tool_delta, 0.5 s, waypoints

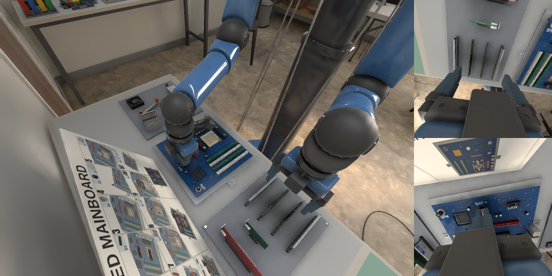R -59 517 316, 0 100 0, -62 0 78, 4. L 211 429 179, 0 100 0, -62 0 78, 94. Base. Camera 556, 2 78 62, 100 -3 0

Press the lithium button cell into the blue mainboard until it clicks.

R500500511500500500503 L500500500 B500500500
